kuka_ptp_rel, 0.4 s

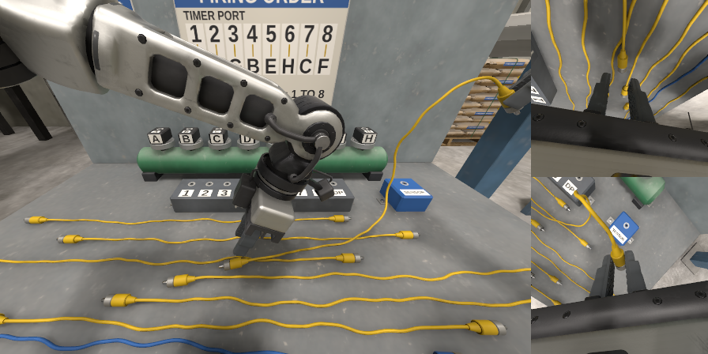R joints 130 67 -86 87 -76 107 -31, 430 -374 280, 39 14 -91, 80 -55 25, 16. L joints 127 2 -113 100 -56 93 -4, 339 39 71, -2 43 -90, -100 -4 0, 26. Torso joints 283. Base. Head 0 32. Camera 130 0 327, 84 0 -54, 0 -100 0

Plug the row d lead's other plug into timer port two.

R: PTP_REL {A1 -0.02, A2 -0.09, A3 -0.02, A4 -0.07, A5 -0.01, A6 -0.01, A7 0.00}
R: GRIP(0.0)
L: PTP_REL {A1 -0.69, A2 0.30, A3 -1.00, A4 0.37, A5 -0.02, A6 -0.79, A7 1.67}
